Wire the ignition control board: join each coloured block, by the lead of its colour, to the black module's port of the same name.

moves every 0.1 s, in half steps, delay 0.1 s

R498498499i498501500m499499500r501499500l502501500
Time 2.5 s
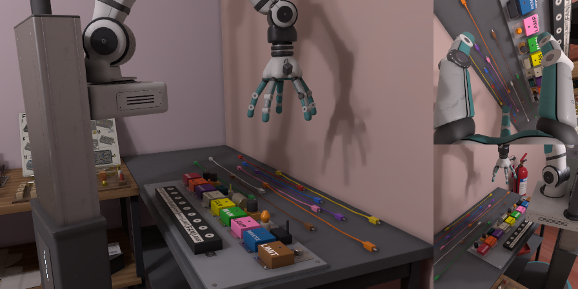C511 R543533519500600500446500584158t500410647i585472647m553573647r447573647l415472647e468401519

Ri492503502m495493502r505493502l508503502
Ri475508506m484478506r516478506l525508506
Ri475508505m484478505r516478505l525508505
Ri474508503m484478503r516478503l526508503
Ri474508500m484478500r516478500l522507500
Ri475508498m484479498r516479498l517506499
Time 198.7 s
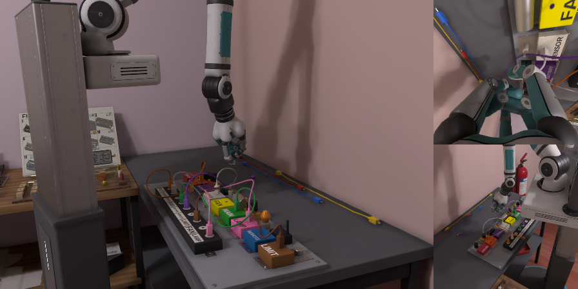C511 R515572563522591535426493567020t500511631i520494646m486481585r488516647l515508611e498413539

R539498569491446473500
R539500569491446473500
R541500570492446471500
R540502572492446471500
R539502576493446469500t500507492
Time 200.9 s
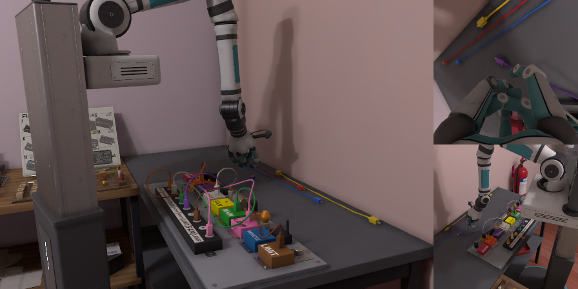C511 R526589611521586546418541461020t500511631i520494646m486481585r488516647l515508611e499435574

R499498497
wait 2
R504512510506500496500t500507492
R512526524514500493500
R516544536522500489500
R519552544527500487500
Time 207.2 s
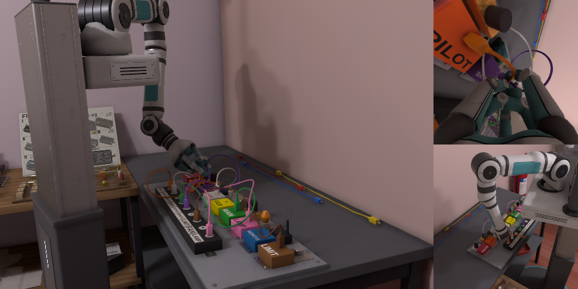C511 R488588578572561466520435426015t500511631i511495645m486481585r491510646l515508611e448450618

hold
hold
hold
R501500498502498501500
R500504500503500503500
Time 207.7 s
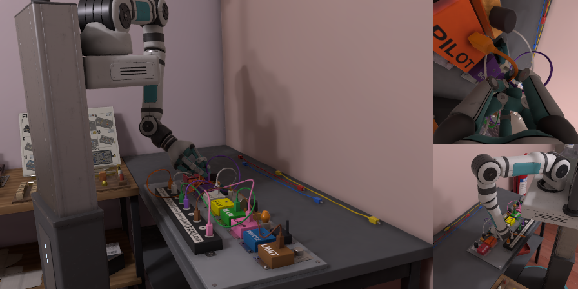C511 R487589578573561468522435427015t500511631i511495645m486481585r491510646l515508611e447451618

R500508500504500506500
R501510498
R502508494501500503500
R503504493
R504504491
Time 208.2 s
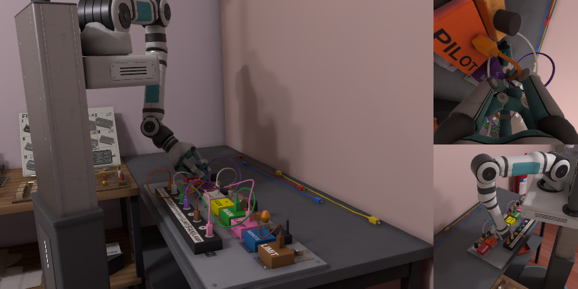C511 R488591578571564469524437426015t500511631i511495645m486481585r491510646l515508611e449452618

R502504490
R500504496
R499506497503500503500
R501506498507500514500
R501506498511500526500
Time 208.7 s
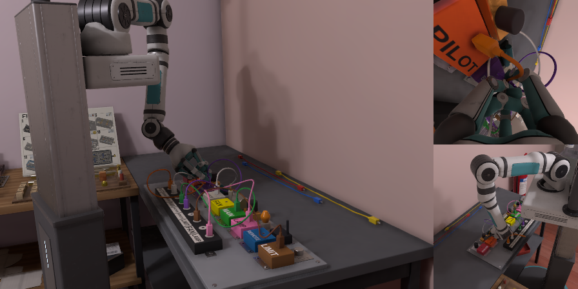C511 R488593577570565470525438425015t500511631i512495645m486481585r492511646l515508611e451453618

R501508496515500532500
R501510496515500532500
R501510498515500532500
R501512498514500534500
R503512497514500534500
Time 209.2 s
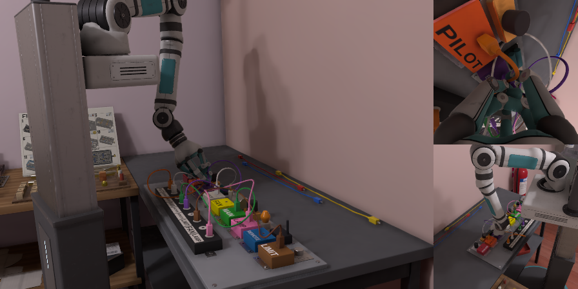C511 R488594578551583478539455419017t500512629i512497645m486481585r493514646l515508611e466443610

R503512497514500529500
R503516499510500519500
R501500498498500495500
hold
R500502500
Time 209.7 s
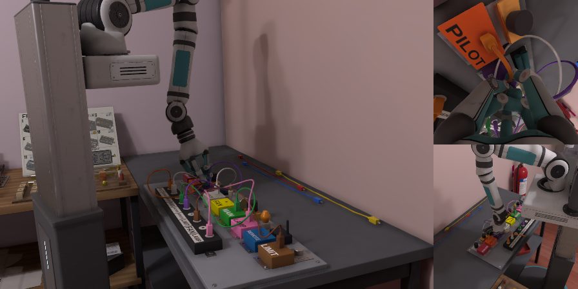C511 R487595577537592484544468417017t500512629i512496645m486482584r493514646l515508610e475437602

hold
hold
hold
R505504498
R508504497
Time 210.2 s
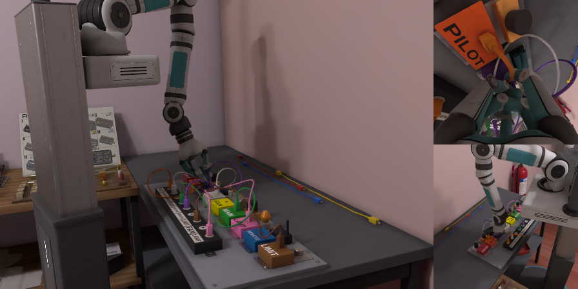C511 R487595577539591483544466417017t500512629i511496645m486482584r493513646l515508610e474438603

R505498498
R503496499
R503496499
hold
hold
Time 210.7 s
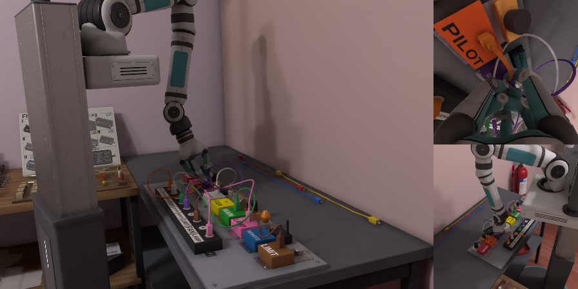C511 R488594577539591483544466417017t500512630i511495645m486481584r492513646l515508611e474438603

hold
Ri510497500r496506500
Rt500506493r494509500
Ri511497499
Ri509498500r496504500
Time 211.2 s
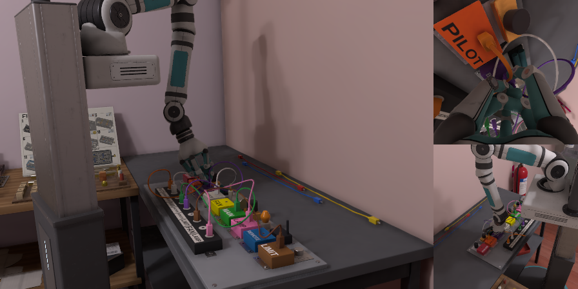C511 R488594577539591483544466417020t500511630i518493644m486481585r489518646l515508611e474437603

Ri502500501r500499500
Ri499501502r501497500
Ri497501502
Ri497501501r501498500
Rt500507492
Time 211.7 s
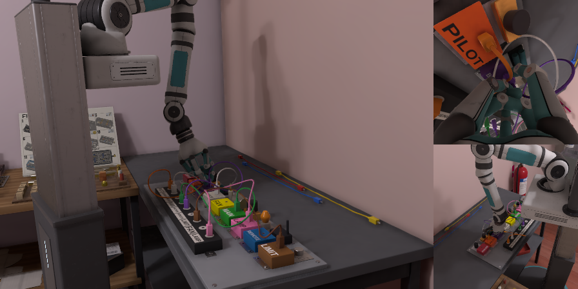C511 R488594577539591483544466417021t500511630i521493646m486481585r488518646l515508611e474437603

hold
hold
R496484500500498500500
R488468504500494500500
R481448505503494499500t500507492
R479428504506496496500
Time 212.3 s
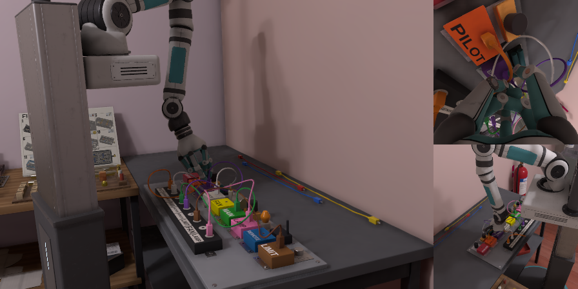C511 R486590578539591484546466418020t500511631i519493646m486481585r488517646l515508611e472434603

R486410503511512489500t500507492
R498404499517532483500t500507492
R521426496520548482500
R537456493522556483500
R548478493522558483500
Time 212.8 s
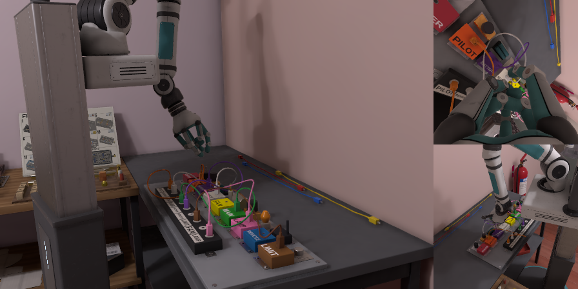C511 R487569579546588486521474406020t500511631i519493646m486481585r488517646l515508611e463414596

R549486491521558480500
R549490491521558480500t500507492
R548492493520558482500
R548494493520558482500
R549498491521558480500
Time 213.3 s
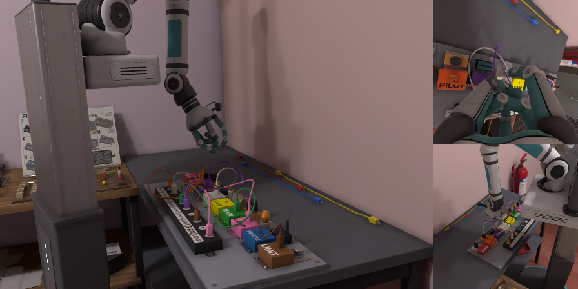C511 R500566578550583476465495406020t500511631i519493646m486481585r488517646l515508611e468412591

R549500491522558478500
R548500493522556478500t500507492
R548500493521556480500
R549502491521556480500t500507492
R551504492522556478500
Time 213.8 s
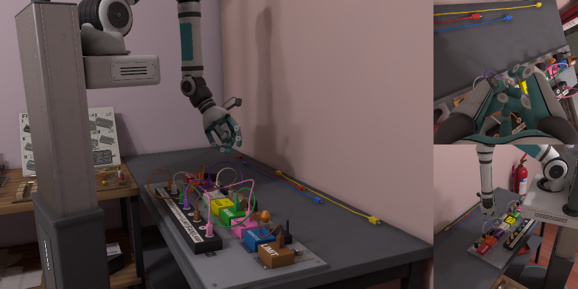C511 R514566576550580465424521439020t500511631i519493646m486481585r488517646l515508611e474414589

R551506492520556478500
R548506493520556478500
R546508493520556478500
R548508493520554476500
R549510491520554476500t500507492
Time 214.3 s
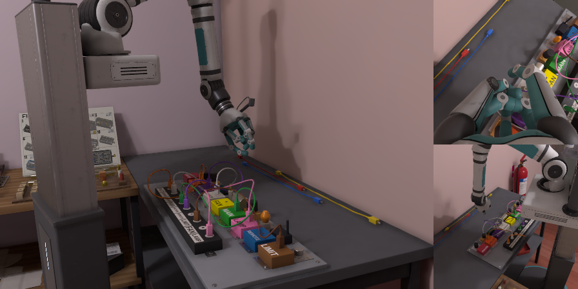C511 R527568574545577455411545490020t500511631i519493646m486481585r488517646l515508611e481420587

R549510491522556477500
R547512491522556477500
R546514493520556478500
R546516493520554478500
R548516493519556475500t500507492
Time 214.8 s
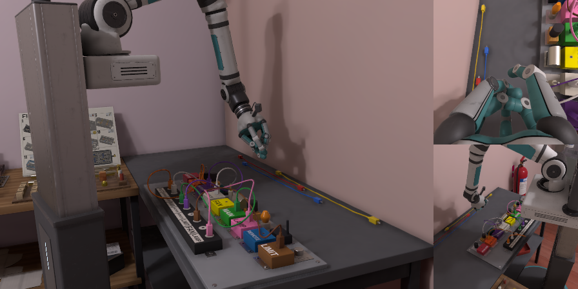C511 R540572573536578449432560543020t500511631i519493646m486481585r488517646l515508611e489426583

R546516493519556475500
R546518493520556478500t500507492
R547518491520556478500
R549520491520556478500
R551522490519554475500
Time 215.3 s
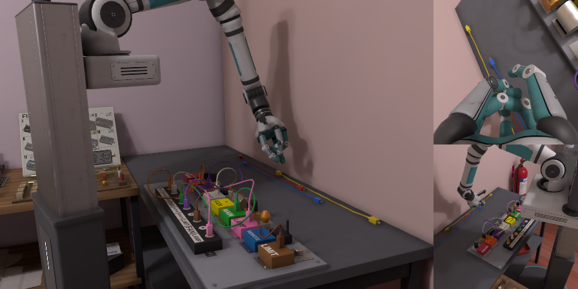C511 R552577571525581446479559578020t500510632i519493646m486481585r488517646l515508611e496435579

R558528489519554475500
R565534487518552477500
R567540484516542481500t500507492
R559544483512526486500
R537540483506514491500
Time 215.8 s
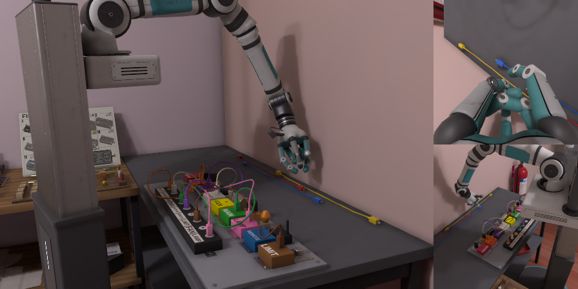C511 R569587568518585450527545585020t500511631i519493646m486481585r488517646l515508611e503449573

R517532485
R505518493501500498500
Rt500507492
R498498499
Rt500507492
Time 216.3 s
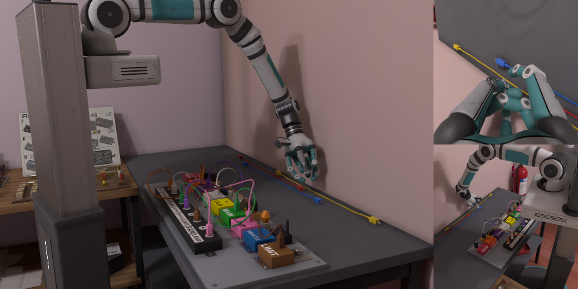C511 R572593566518585450532543585020t500511631i519493646m486481585r488517646l515508611e506458571

hold
hold
R503508486494500498500
R506520474487502495500
R507534462480502492500
R511540457476500490500t500507492
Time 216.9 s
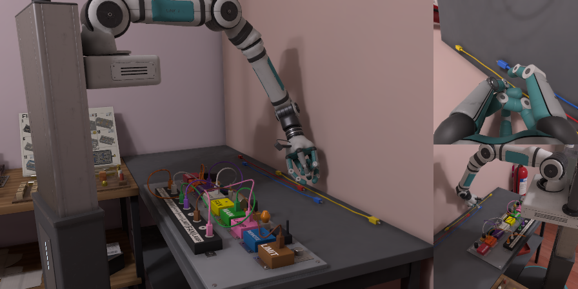C511 R573595564519582446533546582020t500511631i519493646m486481585r488517646l515508611e506461571

R509542462478500491500
R507538473485500494500
R502528484
R502516490
R500506496t500507492
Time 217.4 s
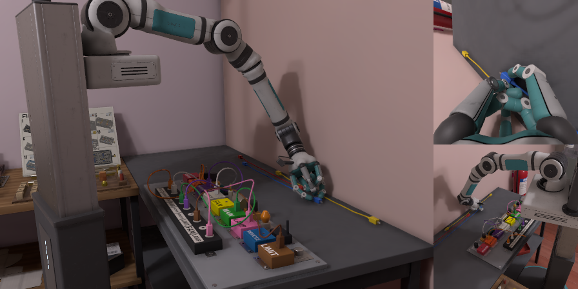C511 R576605555523572434536556574020t500511631i519493646m486481585r488517646l515508611e505478570

hold
Rr500500501
Ri501501501r500500502
Ri490505500
Ri484507493r504496500
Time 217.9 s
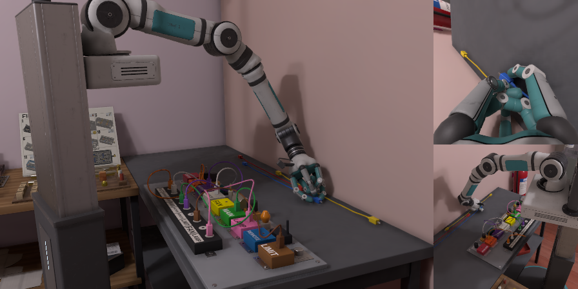C511 R576606555523572434536556574019t500510632i519493646m486481585r488516646l515508611e505479570

Ri484507491r512485491
Ri489504492r513485489
Rt500507492i492504495r512487490
Ri492506495r511490492
hold
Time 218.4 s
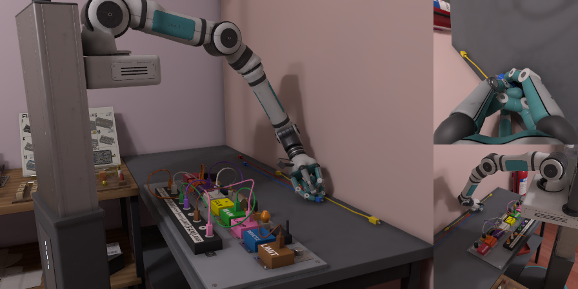C511 R576606555523572434536556574016t500511630i510495644m486481585r490511646l515508611e505479570

Ri491507494r510491492
hold
hold
R499482497
R495464496499500502500
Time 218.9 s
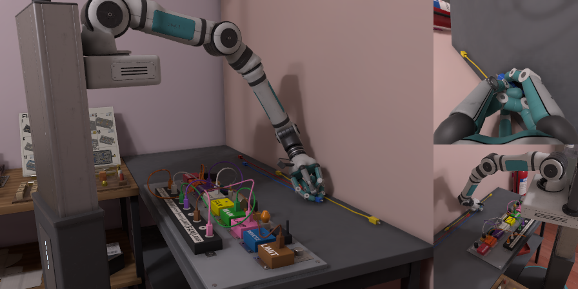C511 R576606555523572434536556574016t500511631i510496644m486481585r490511646l515508611e505479570

R486444492499498504500
R471432486500496506500
R459422479503492508500
R450418474507488509500
R444420469513484510500
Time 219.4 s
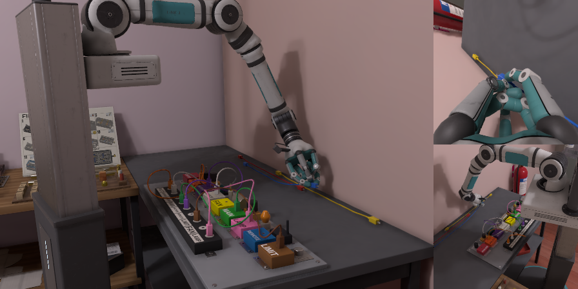C511 R571591553523573436531557576016t500511631i510496644m486481585r490511646l515508611e506459570

R438426467522480509500
R429430463529480507500
R415438455538484509500
R400446447543488511500
R391458444549496513500
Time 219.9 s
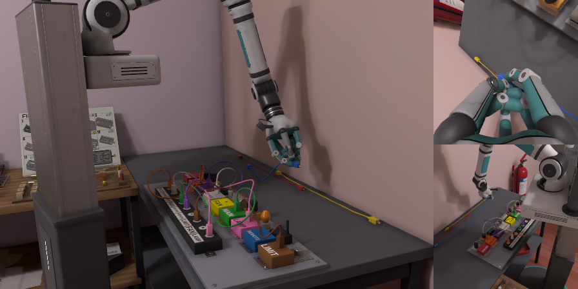C511 R553572544527587458513539591016t500511630i511496644m486481585r490511646l515508611e501423558

R387472444552502516500
R385484443553510517500
R387492444555518518500
R392500446556524516500
R397506450553526517500
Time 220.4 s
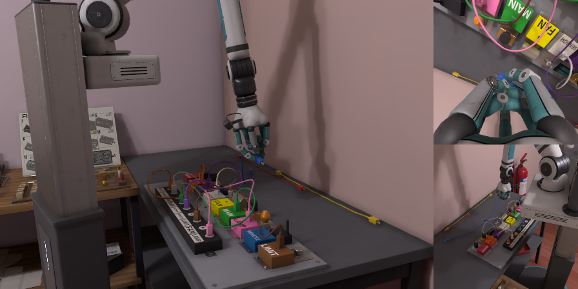C511 R524565531514599503515495599016t500511631i511496645m486481585r490510646l515508611e491404530

R402508454553530517500
R409508457552534514500
R417510460551536512500
R420512464549538511500
R423516467548540509500
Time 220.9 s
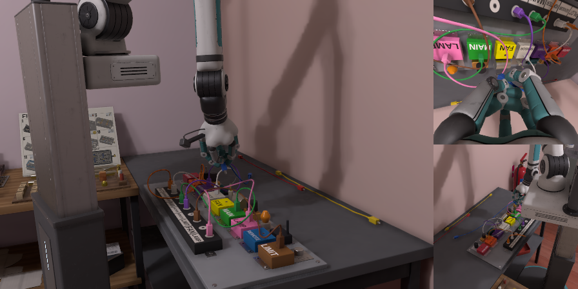C511 R499566520509588547544454577016t500511630i511496645m486481585r490510646l515508611e485410496

R424522470547542506500
R428540471545544505500
R431558474542544504500
R447570483531536504500
R464574492518526503500
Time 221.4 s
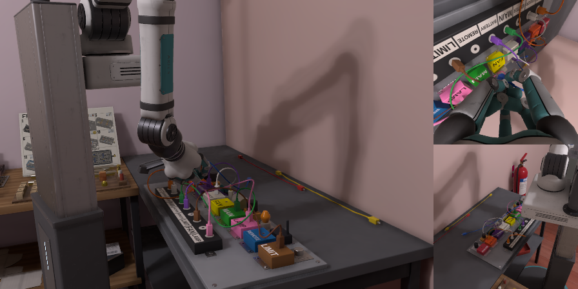C511 R480575513530562573569433528016t500511631i511496645m486481585r490510646l515508611e465435460

R484562498507512503500
R496544500502504501500
R502524501
R501508503499500502500
R499500502
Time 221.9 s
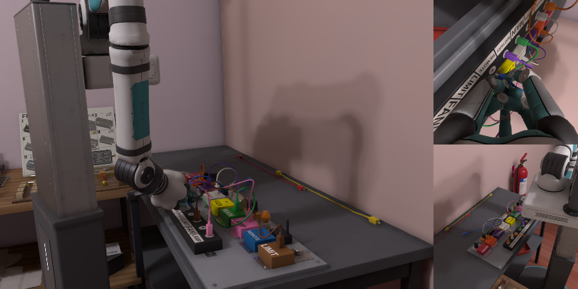C511 R475589511538555575572432513016t500511631i511496645m486481585r490510646l515508611e457454451

hold
hold
R501504503
R500508504
R500510506
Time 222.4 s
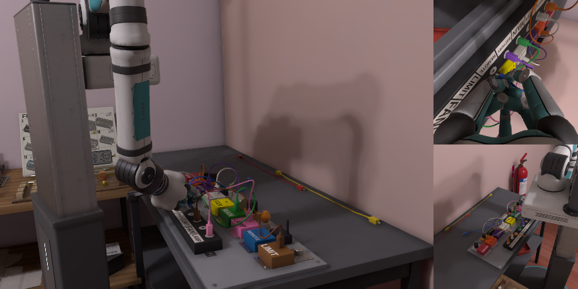C511 R475589511537555574573433513016t500511630i511496645m486481585r490510646l515508611e457454451

R499510504502500501500
R500510504
R506506507
R509504506
R509504506
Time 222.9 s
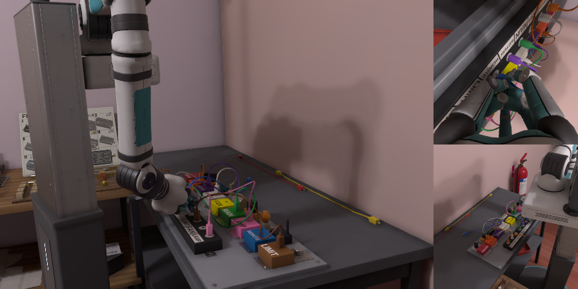C511 R476592512537555575573433513016t500511631i511496645m486481585r490510646l515508611e458457451

R505506504
R501506503
R499506502492500503500
R499504502484500507500
R501504503478500513500
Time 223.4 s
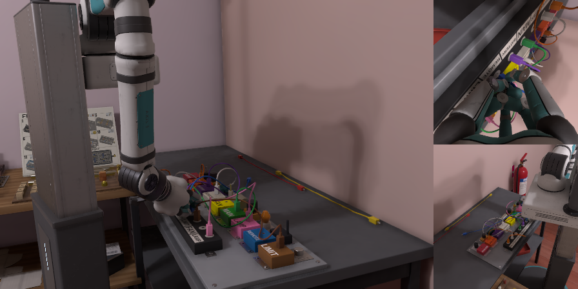C511 R476593512537556574573433514016t500511630i511497645m486481585r491511646l515508611e459457451

R503504503473500515500
R503506503470500516500
R501508503468500515500
R501510503467500517500
R500512504467498517500
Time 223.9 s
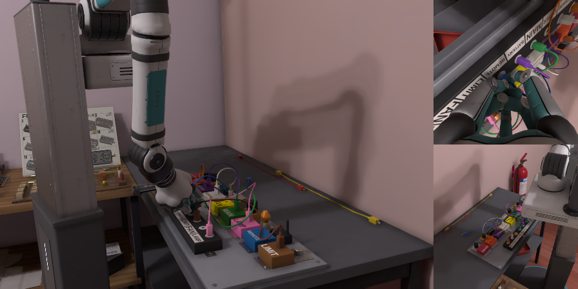C511 R477594512530576558580447528017t500512630i512499645m486481585r492513646l515508611e468447457

R500512504469498518500
R499512504469500518500
R499516504475500514500
R499500502505500498500
hold
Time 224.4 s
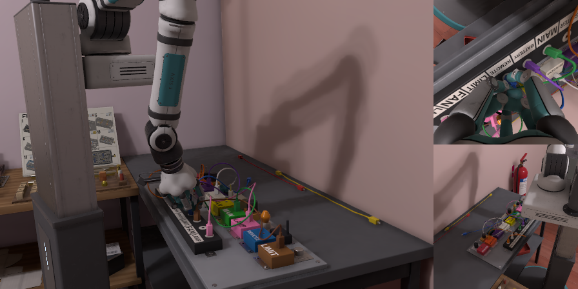C511 R476595511519591536586467539018t500513628i513499645m486482584r493514646l515509610e482440469

hold
hold
hold
hold
R498502499
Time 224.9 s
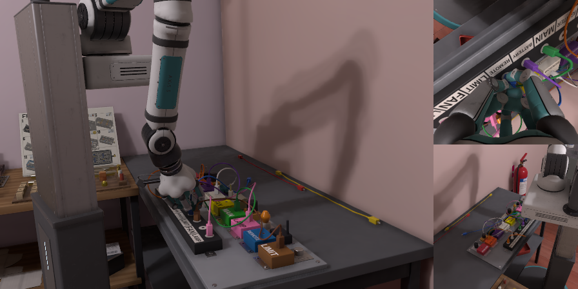C511 R477595512522588542585462537017t500512629i512498645m486481584r492513646l515508610e478441466

R498504499
R499506502
R500504504
R500500504
R499498502
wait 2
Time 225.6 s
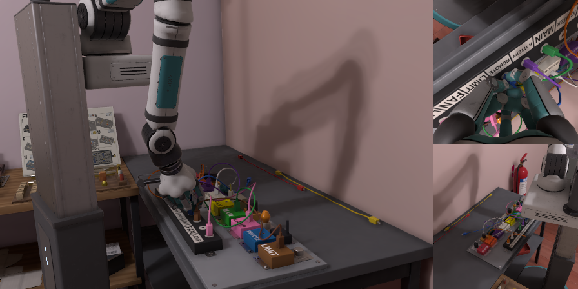C511 R477595512522588542585462537016t500512630i512497646m486481584r492512646l515508610e479441466

Rt500506493i505499499r497504499
Ri511497500r494509500
hold
R499498502t500507492i510496500r494508500
Ri502499501r499501501
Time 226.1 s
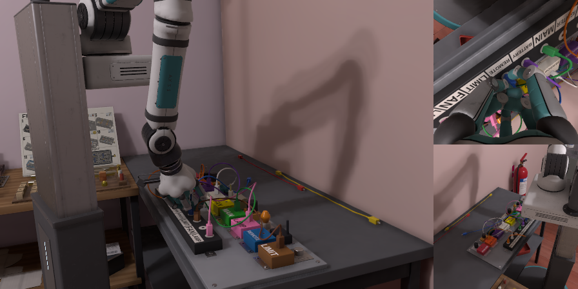C511 R477595511521588542585462537021t500511630i520495645m486481584r488518645l515508611e479441466

R499500502t500507492i498500501r501498501
Ri496500501r502496501
Rt500507493
Rr501498501
hold
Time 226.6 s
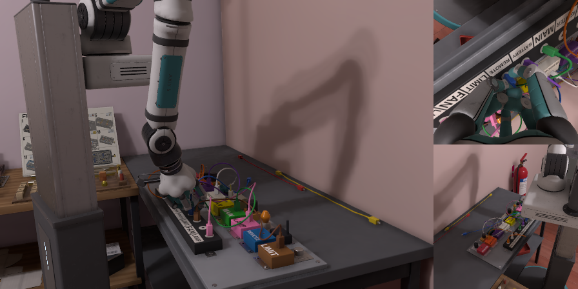C511 R477595511521588541585462537021t500511631i520493646m486481585r488518646l515508611e479441466

Rr500499500
hold
R497498501
R495486496498504499500
R493470491498508499500t500507492i500500501
R495448485497506497500
R502430484492500493500t500507492
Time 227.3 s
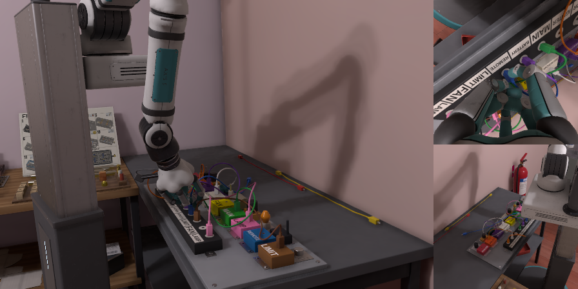C511 R476590510523589540586462534020t500511631i520493647m486481585r488517646l515508611e476437465

R523416496486482488500
R542414514481462482500
R549434535482446480500
R545458548484440481500
R541476553486440481500
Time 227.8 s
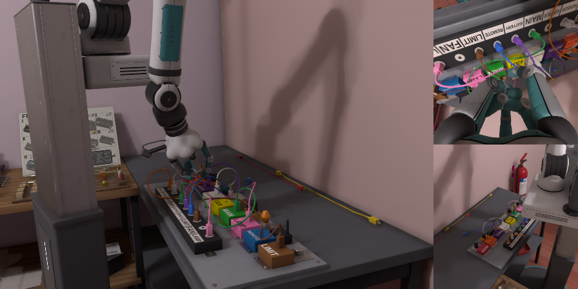C511 R484571513525590535565458563020t500511631i520493647m486481585r488517646l515508611e476414480

R539484554486440481500t500507492
R536488555488438480500
R533490556488438480500
R532492556489440478500
R533492556489440478500
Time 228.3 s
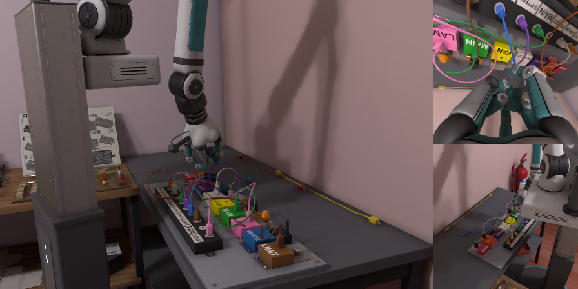C511 R494567527520591536512461591020t500510632i520493647m486481585r488517646l515508611e487409500

R533494556489440478500
R533496558492440477500
R532496560492440477500t500507492
R532496560491442475500
R533498563491442475500
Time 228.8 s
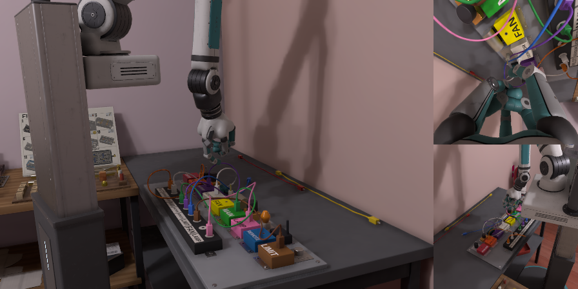C511 R503566543518591539454473584020t500511631i520493647m486481585r488517646l515508611e492408517

R532498565493442474500
R532498565493442474500
R534498565491442473500
R534500565492442471500t500507492
R533500567495442470500
